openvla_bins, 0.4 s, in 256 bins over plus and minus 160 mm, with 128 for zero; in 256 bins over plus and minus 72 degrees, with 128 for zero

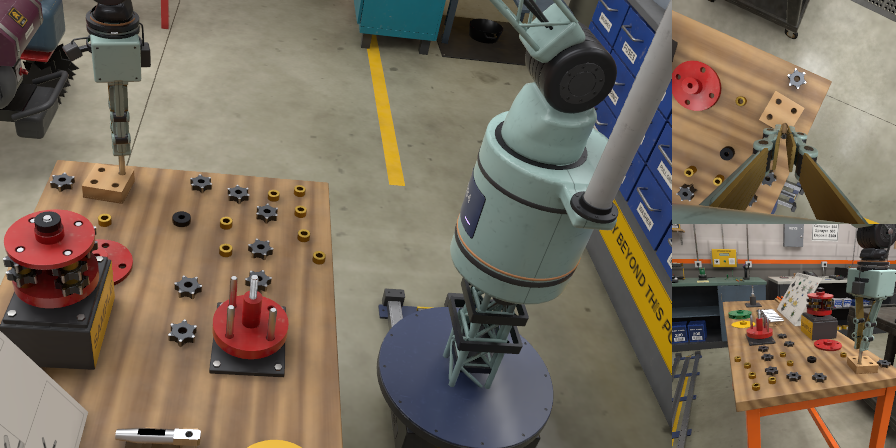R -424 -161 1409, -13 77 63, -30 -63 71, 10. Camera 924, 13 -77 -63

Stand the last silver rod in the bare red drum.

163 130 86 128 128 128 0
